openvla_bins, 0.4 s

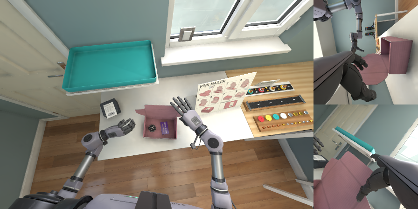R 125 57 626, -38 -20 90, -46 -81 -37, 96, tips 13 9 125, 30 143 97, 5 153 102, -20 145 97, -45 124 83. L -184 117 696, 44 -58 68, -89 -15 44, 70, tips 15 -4 124, 24 -89 126, 5 -89 125, -15 -90 122, -37 -89 109. Base. Head 7 69. Camera 1644, 0 -36 -93

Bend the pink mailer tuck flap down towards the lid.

128 128 128 128 128 128 255 128 126 128 128 128 128 128 128 128 128 128 128 128 128 128 132 122 132 171 121 161 185 128 128 128 128 128 128 128 128 128 128 128 128 128 128 128 128 128 128 128 128
